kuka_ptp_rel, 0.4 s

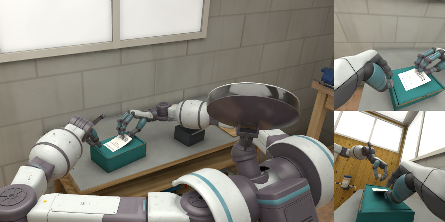R joints 113 29 -90 60 -3 60 99, 869 28 933, -21 77 -61, 23 64 73, 13, tips 22 40 153, 30 73 154, 6 73 154. L joints 120 59 -86 106 67 -47 76, 831 187 951, 10 -54 -83, -99 -16 -1, 11, tips 22 -42 153, 30 -74 154, 6 -74 154. Torso joints 327. Base. Camera -423 693 1784, 73 -51 -45, -55 -83 5

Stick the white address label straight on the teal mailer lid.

R: PTP_REL {A1 -0.08, A2 -0.04, A3 -0.02, A4 -0.06, A5 0.00, A6 0.01, A7 -0.04}
L: PTP_REL {A1 6.45, A2 -13.62, A3 -6.18, A4 -3.02, A5 -7.12, A6 -19.67, A7 1.89}
L: GRIP(11.2)
SET_torso({t1 1.0})
